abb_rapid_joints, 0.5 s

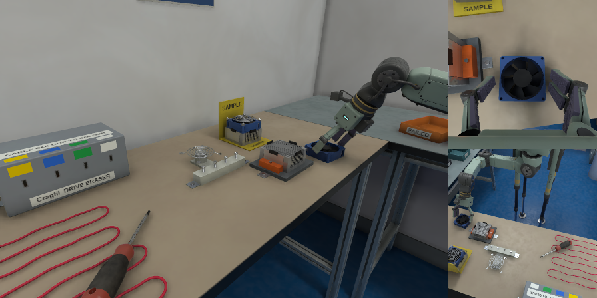R joints 99 82 -79 118 -102 76 21, 667 -293 835, 49 -3 -87, -5 -100 0, 99. Torso joints 590. Base. Camera 314 400 1128, 71 -59 -40, -64 -77 1
MoveAbsJ [99.4,82.3,-78.9,117.9,-102.1,75.7,20.6], vmax, fine, tool0;
g_MoveTo 99.0;
Set_torso [589.8];
Set_base [0.0,0.0,0.0];

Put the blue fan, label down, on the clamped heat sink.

MoveAbsJ [99.6,81.6,-79.8,118.0,-103.1,75.2,20.6], vmax, fine, tool0;
Set_base [-0.1,0.0,0.0];
